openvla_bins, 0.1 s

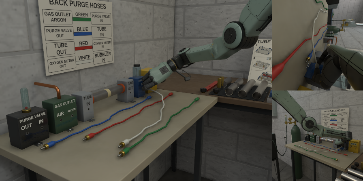R 44 -9 1236, -65 51 57, -54 22 -81, 5, tips 23 39 129, 24 71 131, 8 54 76, -14 52 67. Base. Camera 1207, -1 -97 -25

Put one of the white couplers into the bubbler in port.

131 130 125 128 129 130 16 128 127 128 128 129 128 128 128 128 128 128 128 128 128 128
